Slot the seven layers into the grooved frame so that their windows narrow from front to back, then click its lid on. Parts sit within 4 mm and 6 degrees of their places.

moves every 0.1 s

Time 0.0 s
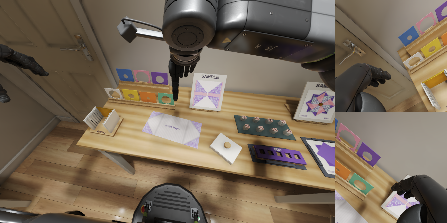C550 R509559330500600500513500599096t515488623i521606624m504606625r487607622l472604602e584523296 L401549321500600500487500401096t515512623i521394624m504394625r487393622l472396602e366556252

R501499499 L501499499
B496496500
B488488500
B478478500
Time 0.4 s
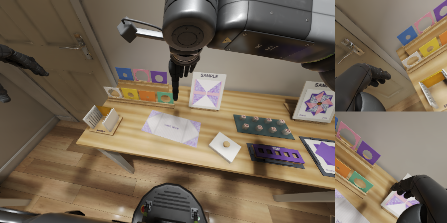C550 R510559329501600499513501599096t515488623i521606624m504606625r487607622l472604602e585523296 L401550320501600499487499401096t515512623i521394624m504394625r487393622l472396602e367556252

B474474500
B478478500
B489489500
hold
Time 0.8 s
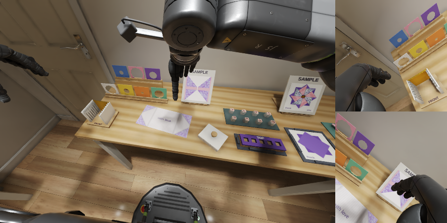C550 R509558330499600501513499599096t515488623i521606624m504606625r487607622l472604602e582523299 L400548321499600501487501401096t515512623i521394624m504394625r487393622l472396602e364556255

hold
hold
hold
hold
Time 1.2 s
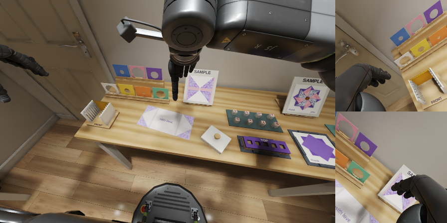C550 R509559330500600500513500599096t515488623i521606624m504606625r487607622l472604602e585523296 L401550320500600500487500401096t515512623i521394624m504394625r487393622l472396602e367556252

hold
hold
hold
L500499500
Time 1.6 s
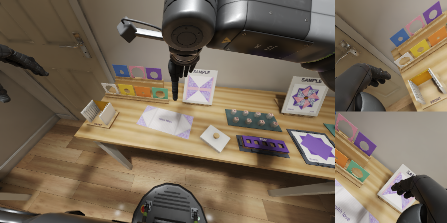C550 R509558330500600500513500599096t515488623i521606624m504606625r487607622l472604602e584523296 L401549321500600500487500401096t515512623i521394624m504394625r487393622l472396602e366556252

Li499500500m500507500r500502500
Li497500500m500533494r500520501l501508504
Li495500500m501556473r501552487l503537506
Li495500500m502551457r502563458l507561486
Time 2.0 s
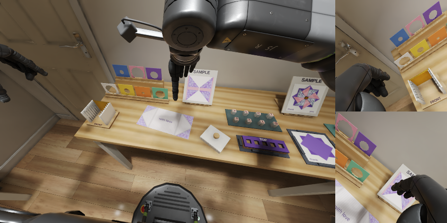C550 R509558330500600500513500599096t515488623i521606624m504606625r487607622l472604602e584523296 L401549321500600500487500401086t515512623i518395624m504428618r488417622l473408608e366556252

R501499499 Lm502528460r502543447l506554460
Lr502515460l505528455
Lm501503491r501501486l501504473
Lm500501495r500500498l500500491
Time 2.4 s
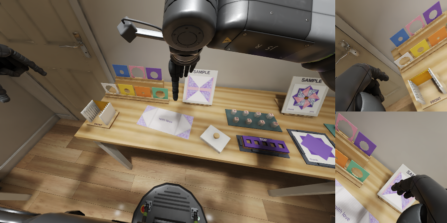C550 R509558330500600500513500599096t515488623i521606624m504606625r487607622l472604602e584523296 L401549321500600500487500401072t515512623i515395624m506457578r490460569l479461564e366556252

Lm500500496r500500498
Ll500500498
hold
Lr500500498l500500498
Ll500500498
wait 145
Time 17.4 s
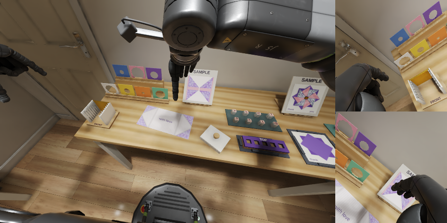C550 R509558330500600500513500599096t515488623i521606624m504606625r487607622l472604602e584523296 L401549321500600500487500401072t515512623i515395624m506456574r490460566l478461560e366556252

R513499498500501500500e510495494 L504507505t500496501i500509502
R526499496e522490486 L507516512501500500500t500491502i500515502
R541499493500502500500e536495481 L512526519t500489501i500516497
R550499491500503500500e542503479 L514532524501499500500t500488500i500512493
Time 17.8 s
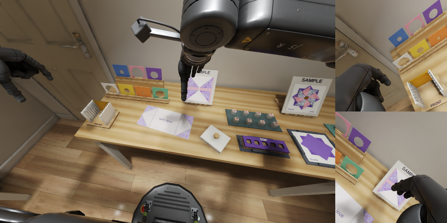C550 R518558328500600500515500599096t515488623i521606624m504606625r487607622l472604602e593521292 L403555325500600501487501401056t515504625i515409625m506456574r490460566l478461560e366557252

R556499491500504500500e547508475 L515536527501499500500t500490496i500510485
R559499491500504500500 L515537528502499500500t500490491i501511486
R559499490500504500500 L518535528t500488483i501510490
R559499490500504500500 L522533529502499500500t500490486i501510496
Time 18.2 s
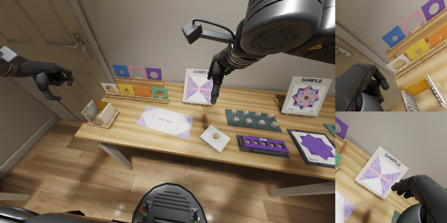C550 R540558325500600500520500598096t515488623i521606624m504606625r487607622l472604602e611525280 L409570336500600501488501401034t516489616i516424609m506456574r490460566l478461560e366556253

R559499490500503500500 L528527529502499500500t501489490i501506499
R559499491500503500500 L533522528503499500500t501490497i501505500
R559499491500504500500 L538515528503499500500t502490499i501505500
R559499491499504499500 L541511527503499499500t500499499i500503499
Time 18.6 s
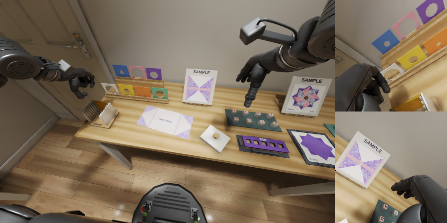C550 R563558322499600500525500597096t515488623i521606624m504606625r487607622l472604602e626532264 L421580348500600504489504401018t517477607i517432608m506456574r490460566l478461560e369540261

R558499491500504499500e525515455 L542507526503499499500t500495497i501509496m500500498r500499498l501499498e522459536
R559499490500504500500 L543507525503499499500t500501500i500502500m500501500r500499500l501500500
R559499490500504500500 L544506526t500498501i500500501m500500501
R559500490500503500500 L543506526502499500500t500498501m500500501r500500501l500500501
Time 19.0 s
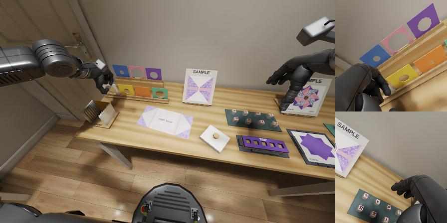C550 R586558318500600500530500595096t515488623i521606624m504606625r487607622l472604602e635539246 L437583358501600506490506401013t517475606i518436607m506457574r490459566l479461560e379525276

R558500491500503500500 L543506526503499500500t500494498i501506498m500500499r500500499l500500499
R559499491500504500500 L542507525t501499500i500499500m499500500r500501500l500500499
R559499491500504499500 L542508526503499499500t501500501i500499501m500500501l500501500
R558499490500504499500 L539511526503498499500t500501501m500500501r500500501l500500501
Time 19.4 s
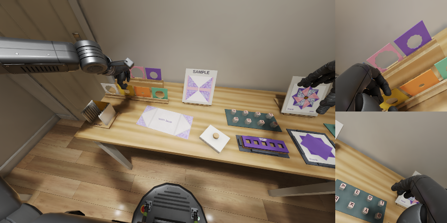C550 R606559315499600500534500594096t515488623i521606624m504606625r487607622l472604602e638546231 L452586367500600508491508401009t517471606i518437607m506457574r490460565l479461559e393517291

R557499490500504499500 L533518527
R557498490500504500500 L524524527
R556498491500504500500 L513525522
R553498491500504500500 L504521516
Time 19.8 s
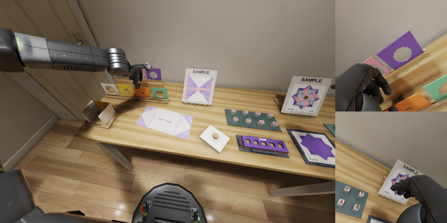C550 R632559311499600500539501592096t515488623i521606624m504606625r487607622l472604602e639549222 L465595379501599510493510401011t517472606i518435608m506457575r490460566l479461560e406520302

R542498492 L499512508
R529498494501502499500 L498504502
R515498496
R505499498
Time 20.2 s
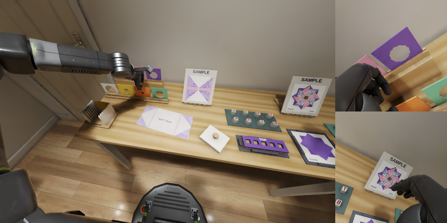C550 R646559309499600500542500591096t515488623i521606624m504606625r487607622l472604602e638551219 L465598381501599511493511401011t517472606i518435608m506457575r490460566l479461560e407521304

hold
hold
L499499499
hold
hold
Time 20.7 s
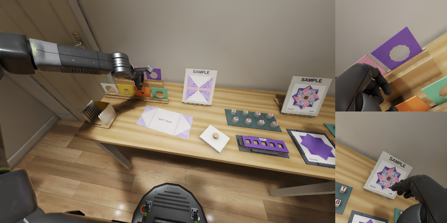C550 R646559309500600500542500591096t515488623i521606624m504606625r487607622l472604602e639551219 L465598381501599511493511401011t517472606i518435608m506457575r490460566l479461560e407522304

R498497499 L498498498
R497496498 L498497498e497502499
hold
R498498499
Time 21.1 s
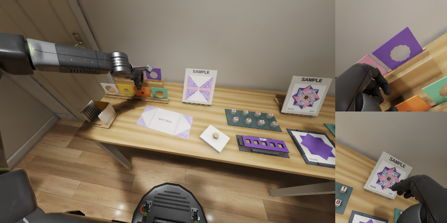C550 R646558308500600500542500591096t515488623i521606624m504606625r487607622l472604602e639550219 L465598381501599511493511401011t517472606i518435608m506457575r490460566l479461560e406522304

hold
hold
L498509499500501500500t500496500i500505500
L496517499t500495500
L495521499i500505500
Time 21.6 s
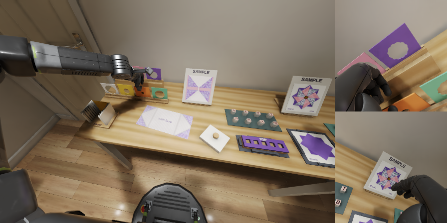C550 R646558308500600500542500591096t515488623i521606624m504606625r487607622l472604602e638550219 L464601381501599511492511401006t517469606i518438608m506457574r490460566l479461560e406523305

L497516500i501506500
L499510500t500498500i501506500
Li501506500
Lt500497500i500506499
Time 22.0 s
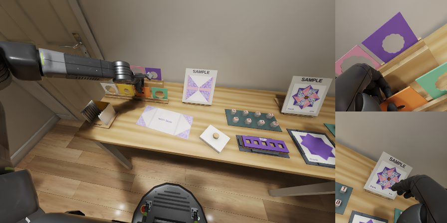C550 R646558308500600500542500591096t515488623i521606624m504606625r487607622l472604602e639550219 L464606381501599511492511401001t517466606i519444608m506457574r490460566l479461560e406526306

Lt500497500i500504499
Lt500497500
Lt500497500i500501500
Lt500496500
L499497499t500499499i500502499
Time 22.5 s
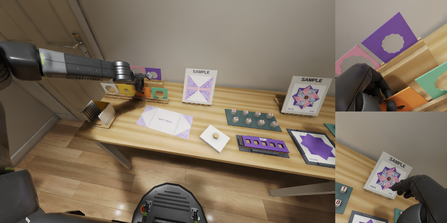C550 R646558308500600500542500591096t515488623i521606624m504606625r487607622l472604602e639550219 L464606381501599511492511401000t517462607i519447608m506457574r490460566l479461560e406526306

L499489499t501495497i501506496m500500499r500500498l500500498
L498479499t501492494i502510493m500500497r500500497l501500497
L498470496t501490494i502510493
L498466490i502510493m500500497r500500497l501499497
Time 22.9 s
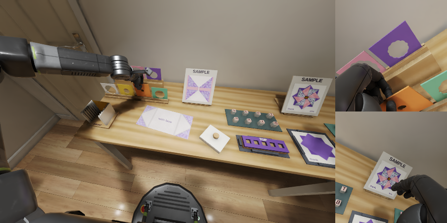C550 R646558308500600500542500591096t515488623i521606624m504606625r487607622l472604602e639550219 L464599380501599511492511401000t517461606i520449607m506457571r490460564l479461558e405522303

L498463482m500500497r500500497
L496461473t502490495m500500497l500500498
L489462468m500500497r500500497l500500498
L480465467
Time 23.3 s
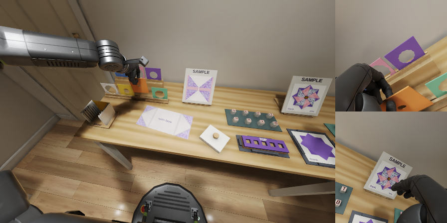C550 R646558308500600500542500591096t515488623i521606624m504606625r487607622l472604602e638550219 L462584371501599511492511401000t517461606i520448608m506457568r490460561l479460555e400515295

L467476471t502490494m500500497r500500497l500499498e464502466
L456487476500501500500
L449496481m500500497r500499498l500499498
L447499484499501500500
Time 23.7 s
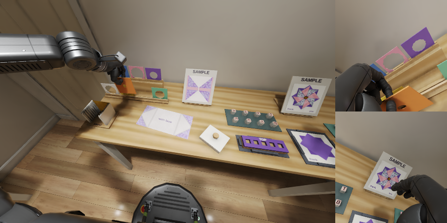C550 R646558309500600500542500591096t515488623i521606624m504606625r487607622l472604602e639550220 L447578362501599512491512401000t518461606i520448608m506457565r491460558l479459553e384519281

L448500485499501500500
L449501485m500499499r499499499l500499499
L450501485500501500500
L452501486
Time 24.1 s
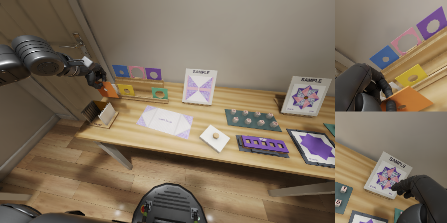C550 R646558309500600500542500591096t515488623i521606624m504606625r487607622l472604602e639550220 L427578356502599511490511401000t518461606i520448608m506456563r490459557l478458551e372532266

L462500489m500499500r500498499
L472501492
L486499496
L495499499
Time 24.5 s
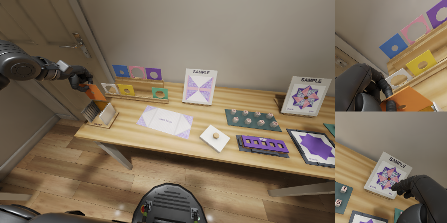C550 R646558309500600500542500591096t515488623i521606624m504606625r487607622l472604602e639550220 L415579352502599511490511401000t518461606i520448608m506455563r490457556l478458551e367544259

hold
hold
L500500500
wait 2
L500500501
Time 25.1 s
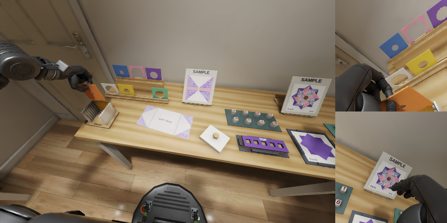C550 R646558309500600500542500591096t515488623i521606624m504606625r487607622l472604602e639550220 L415579352502599511490511401000t518461606i520448608m506455563r490457556l478458551e367544259

hold
hold
hold
L499506500500500503500
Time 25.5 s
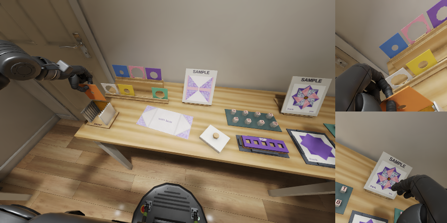C550 R646558309500600500542500591096t515488623i521606624m504606625r487607622l472604602e639550220 L415579353501599511490511401000t518461606i520448608m506455563r490457556l478458551e367544259

L498512501501500505500
L499517501501500505500
L499518500
L499520500
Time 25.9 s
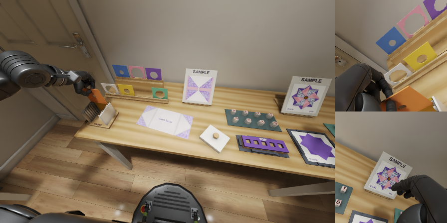C550 R646558309500600500542500591096t515488623i521606624m504606625r487607622l472604602e639550220 L415585353496599512489512401000t518461606i520448608m506455563r490457556l478458551e367544259

L499521500
L500526500
L500529500
L500528499
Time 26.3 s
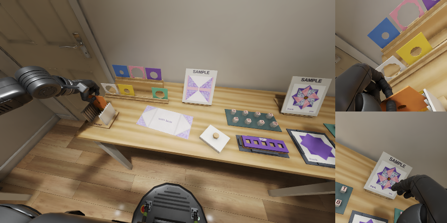C550 R646558309500600500542500591096t515488623i521606624m504606625r487607622l472604602e639550220 L414596353496599512489511401000t518461606i520448608m506455563r490457556l478458551e367546259

L500522500
L500514500
hold
hold
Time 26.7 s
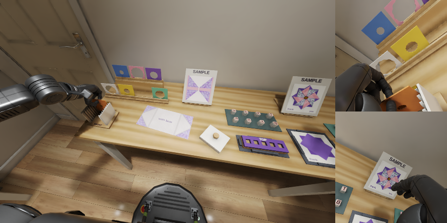C550 R646558309500600500542500591096t515488623i521606624m504606625r487607622l472604602e639550220 L414601353496599512489512401000t518461606i520448608m506455563r490457556l478458551e367547260

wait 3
L500501500
L500504500
L500506500e499503501
L500505500
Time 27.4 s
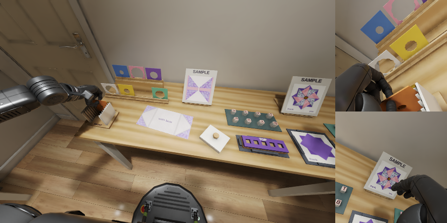C550 R646558309500600500542500591096t515488623i521606624m504606625r487607622l472604602e639550220 L415603353496599512489512401000t518461606i520448608m506455563r490457556l478458551e367547260

L499505500
L499504500
L500499500
hold
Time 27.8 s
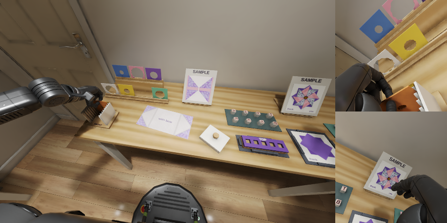C550 R646558309500600500542500591096t515488623i521606624m504606625r487607622l472604602e639550220 L414604353496599512489512401000t518461606i520448607m506455563r490457556l478458551e367547260

hold
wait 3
Lt502490495i501510494
L499499500t501495498i500505497
Lt500501500i499500500
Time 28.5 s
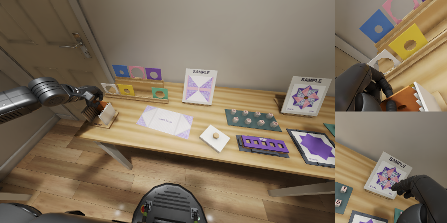C550 R646558309500600500542500591096t515488623i521606624m504606625r487607622l472604602e639550220 L415603353496599512489512401000t518461606i520449608m506455563r490457556l478458551e367547260

L499498500i500499500
L500496500t500502500i501498500
L500487499t500502500i500497500
L500476500t500504500i500496500
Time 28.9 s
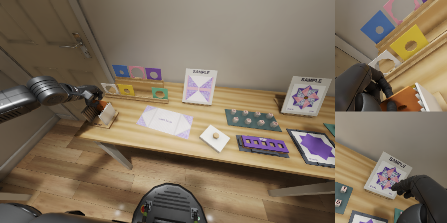C550 R646558309500600500542500591096t515488623i521606624m504606625r487607622l472604602e639550220 L415602353496599512489512401000t517463606i520446608m506455563r490457556l478458551e367547260

L500462501t500509500i499489500m500501504r500501502l500500502
L500454502t500508501i499490500m500500506r500502506l500501503
L501457504t500505501i498492500m500500506r500502504l500502503
L502468505t500501500m500500506r500503504l501502506
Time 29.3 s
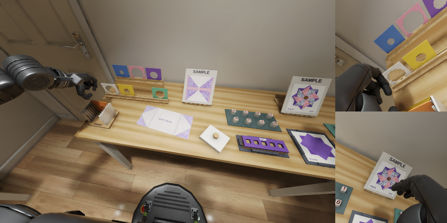C550 R646558309500600500542500591096t515488623i521606624m504606625r487607622l472604602e639550220 L415586354496599512489512401011t517472607i518436608m506456568r490459560l478459554e368544260

L502483504m500501505r500502504
L501493502m500501504
Ll500500502
Lr500499502
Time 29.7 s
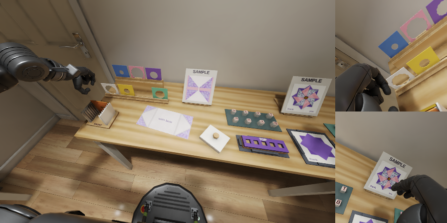C550 R646558309500600500542500591096t515488623i521606624m504606625r487607622l472604602e639550220 L415581355496599512489512401011t518471606i517434608m506457574r490460565l478461559e368541261

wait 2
L498500500500499500500
L496500500r500500501
L494499500500498500500
L492499499500498500500
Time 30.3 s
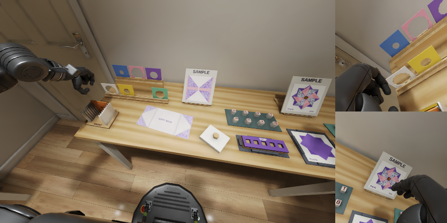C550 R646558309500600500542500591096t515488623i521606624m504606625r487607622l472604602e639550220 L414581355496599512490512401011t518471606i517434608m506457574r490460566l478461559e368541261

L490499499500497499500e499503496
L488499499500497499500e498503494
L487498500501496499500e498503493
L485500499500496499500e498506494
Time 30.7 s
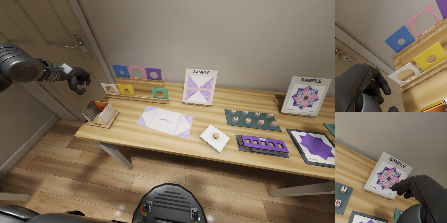C550 R646558309500600500542500591096t515488623i521606624m504606625r487607622l472604602e639550220 L410581355496599512494512401011t517471606i517434608m506457574r490460566l478461559e367543259

L485501499500495498500e498508494
L485501499500496497500e498509493
L485502499500496497500e499508494
L486503500500496497500e498512494
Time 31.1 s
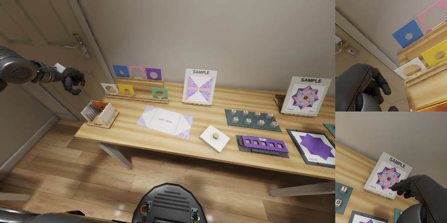C550 R646558309500600500542500591096t515488623i521606624m504606625r487607622l472604602e639550220 L404582355499599512501512401011t517471606i517434608m506457574r490460566l478461559e366546256

L488504500500496497500e500513498
L490504501499496496500e499514500
L493505502499497496500
L495506503499497496500e500513501
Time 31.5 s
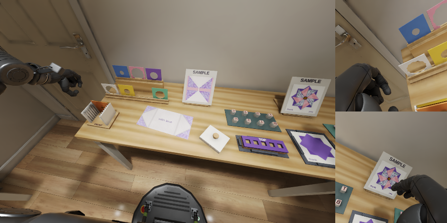C550 R646558309500600500542500591096t515488623i521606624m504606625r487607622l472604602e639551220 L400584355504599511507511401011t517471606i517434608m506457574r490460566l478461559e366552255

Re500502502 L499505505500498496500e501514504
L501505506499499496500e502515508
L505503509500500496500e503514511
L509505510499501497500e503514512
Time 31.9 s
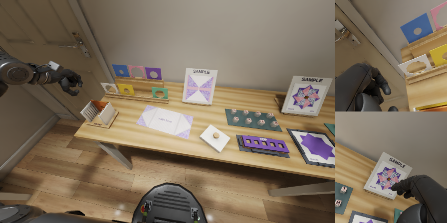C550 R646558309500600500542500591096t515488623i521606624m504606625r487607622l472604602e639550220 L400585357509599511509510401011t517471606i517434608m506457574r490460566l478461559e366557257

L511504510499502497500e504512514
L512501511500502498500e504508514
L514499512500503499500e505506516
L515497512500503500500e505504516
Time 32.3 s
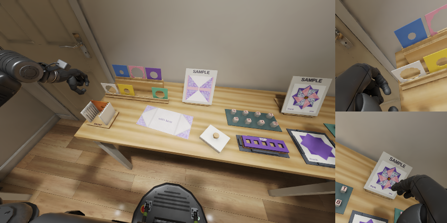C550 R646558309500600500542500591096t515488623i521606624m504606625r487607622l472604602e639550219 L405587361512599510507509401011t517471606i517434608m506457574r490460566l478461559e368561263

L515495511500503500500e506500518
L516495511500504501500e506498518
L516492512500504501500e506496517
L515491511501504502500e506494516
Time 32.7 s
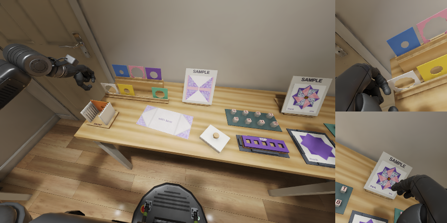C550 R646558308500600500542500591096t515488623i521606624m504606625r487607622l472604602e639550219 L412585366511599509501509400011t517471606i517434608m506457574r490460566l478461559e371560270

L514490510501503502500e506494515
L512489509501503503500e506494514
L511489508501503503500e505492512
L510489507501502504500e505490511
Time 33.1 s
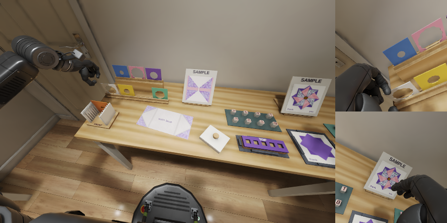C550 R646558309500600500542500591096t515488623i521606624m504606625r487607622l472604602e639550219 L417581370508599509497510401011t517471606i517434608m506457574r490460566l478461559e373558276

L508489506501502504500e504490509
L507489505501502503500e505490510
L505491504500501503500e504492508
L504491503500501502500e504493507
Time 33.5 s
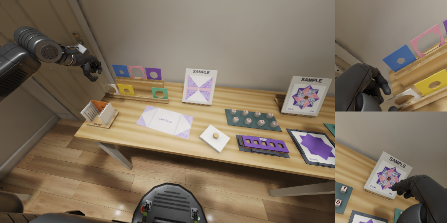C550 R646558308500600500542500591096t515488623i521606624m504606625r487607622l472604602e639550219 L419577372503599510494510401011t517471606i517434608m506457574r490460566l478461559e375554279

L503492503501501502500e503493505
L501495502501501502500e501495502
L501496501e501497502
Le500498500
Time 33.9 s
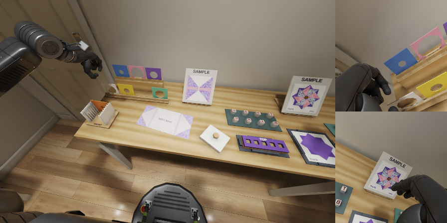C550 R646558308500600500542500591096t515488623i521606624m504606625r487607622l472604602e639550219 L420575373501599511493511401011t517471606i517434608m506457574r490460566l478461559e375551281

hold
hold
hold
L502501509
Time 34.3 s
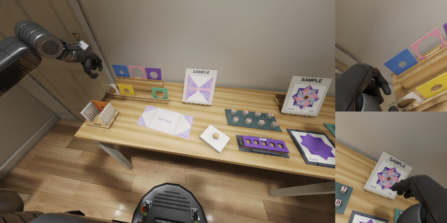C550 R646558309500600500542500591096t515488623i521606624m504606625r487607622l472604602e639550219 L420575373501599511493511401011t517471606i517434608m506457574r490460566l478461559e376551281

L506503520
L510505534
L512507543
L514508549
